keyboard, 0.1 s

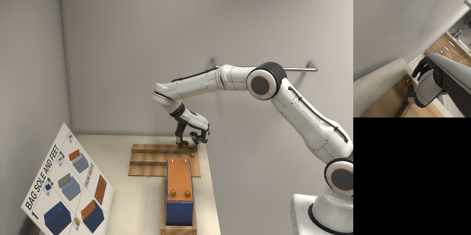R 94 846 1441, 0 100 1, 93 0 36, 13, tips 25 42 155, 25 91 156, 9 62 105, -14 57 94, -30 55 84. Base. Camera 862, 2 45 89, 100 -4 0

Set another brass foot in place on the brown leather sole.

> f6 x1
